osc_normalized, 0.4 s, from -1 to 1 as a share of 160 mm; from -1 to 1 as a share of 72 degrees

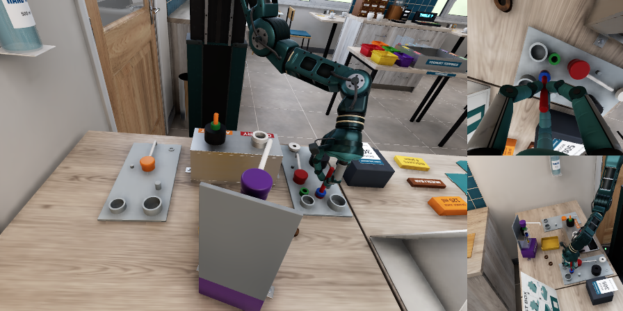R 475 271 79, 0 0 -100, -97 25 0, 7, tips 0 -13 152, 9 5 152, -10 6 152. Base. Camera 898 -80 505, -77 15 -62, 12 99 10

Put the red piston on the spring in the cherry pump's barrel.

[-0.037, -0.062, 0.212, 0.000, 0.000, 0.000, 1.00, 0.000, 0.000, 0.000, -0.005, -0.003, 0.006, 0.000, 0.000, 0.000, 0.000, 0.000, 0.000]
